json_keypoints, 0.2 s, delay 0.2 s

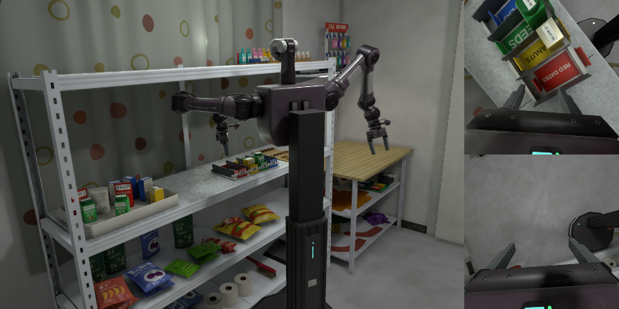R 72 -592 126, -29 -9 -95, -20 98 -4, 110. L 449 181 143, 14 -19 -97, -92 33 -19, 67. Base. Camera -1394 811 633, 91 -33 -26, -35 -94 -5
{"right": {"points": [106.7, -580.3, 240.5, 85.5, -655.2, 128.4, 59.4, -528.0, 123.6]}, "left": {"points": [432.6, 204.3, 260.1, 408.8, 195.8, 135.0, 489.1, 166.9, 151.9]}, "base": [0.0, 0.0, 0.000]}

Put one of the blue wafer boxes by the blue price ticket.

{"right": {"points": [106.5, -580.1, 240.6, 85.3, -655.0, 128.5, 59.2, -527.7, 123.8]}, "left": {"points": [424.2, 266.4, 260.6, 401.0, 248.2, 136.4, 486.6, 244.6, 151.4]}, "base": [-0.1, 0.1, 0.000]}
